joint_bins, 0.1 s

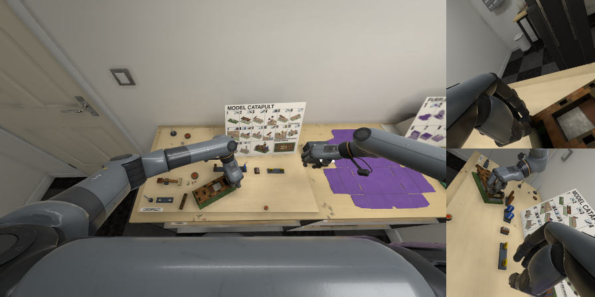R joints 7 92 -34 106 124 -42 -72, 433 -391 183, 1 0 -100, 42 91 0, 19, tips 17 29 124, 25 64 125, 6 65 125, -13 40 67. L joints 46 21 -70 80 92 -75 -90, 389 -42 75, -6 -3 -100, 83 56 -6, 7, tips 16 -34 123, 24 -57 125, 6 -59 125, -14 -43 56. Torso joints 871. Base. Head 0 56. Camera 121 0 774, 56 0 -83, 0 -100 0

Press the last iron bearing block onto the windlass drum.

128 128 128 128 128 128 128 49 128 128 128 128 128 128 128 128 128 128 128 128 128 127 128 126 128 128 127 0 128 128 128 128 128 128 128 128 128 128 128 128 128 128 128 128 128 128
